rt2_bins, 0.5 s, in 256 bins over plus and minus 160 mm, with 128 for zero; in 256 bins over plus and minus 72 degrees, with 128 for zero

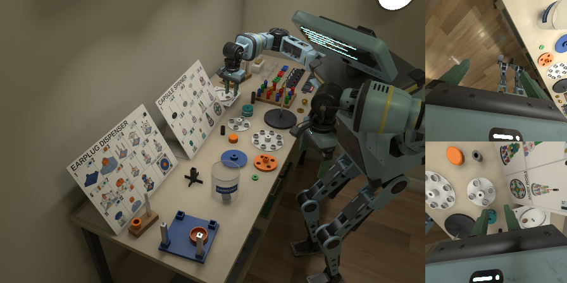R 425 -428 163, 0 0 -100, 70 -71 0, 34. L 398 291 356, 0 -1 -100, 0 -100 1, 110. Base. Camera 866 966 1048, -19 -75 -63, -97 24 1

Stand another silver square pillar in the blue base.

0 88 41 130 128 128 123 176 128 128 128 128 128 128 0 128 128 128
